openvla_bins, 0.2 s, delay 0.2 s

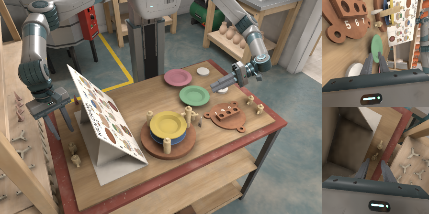R -365 95 888, 10 77 63, -72 49 -49, 44. L 261 -94 1166, -88 45 13, -40 -58 -71, 21. Base. Camera 1640, -1 -71 -70

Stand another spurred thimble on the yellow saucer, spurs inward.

128 130 131 128 128 128 88 128 128 128 128 128 128 41 128 128 128
